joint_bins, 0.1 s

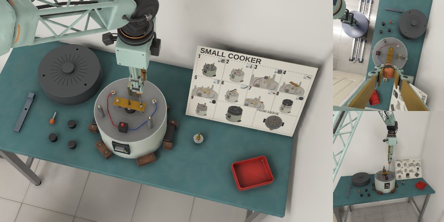R joints 34 36 86 1 59 -127, 727 -460 1124, -1 2 -100, 100 5 -1, 31. Torso joints 146. Base. Camera 168 -679 2141, 43 10 -90, 24 -97 0

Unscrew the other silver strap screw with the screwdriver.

128 128 129 128 126 159 0 128 128 128 128
